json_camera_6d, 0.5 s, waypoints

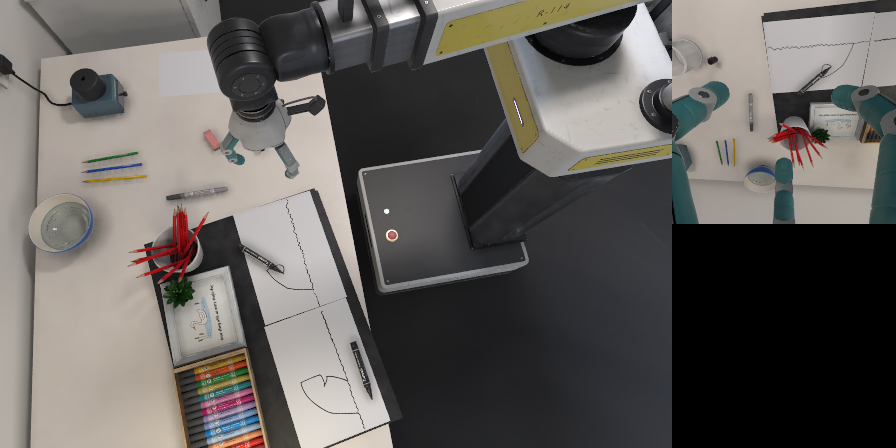R -117 -126 748, -2 28 96, -27 92 -28, 92, tips 0 -58 147, 45 26 147, -45 26 147. Camera 1804, 1 -29 -96
{"arm": {"position": [-0.117, -0.126, 0.748], "rotation": [0.964, 0.260, -0.059, -0.266, 0.923, -0.276], "gripper": 0.092, "thumb": [0.000, -0.058, 0.147], "index": [0.045, 0.026, 0.147], "middle": [-0.045, 0.026, 0.147]}}

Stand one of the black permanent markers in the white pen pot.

{"arm": {"position": [-0.057, -0.001, 0.711], "rotation": [0.854, 0.502, -0.141, -0.521, 0.815, -0.254], "gripper": 0.059, "thumb": [0.000, -0.042, 0.147], "index": [0.031, 0.018, 0.147], "middle": [-0.031, 0.018, 0.147]}}
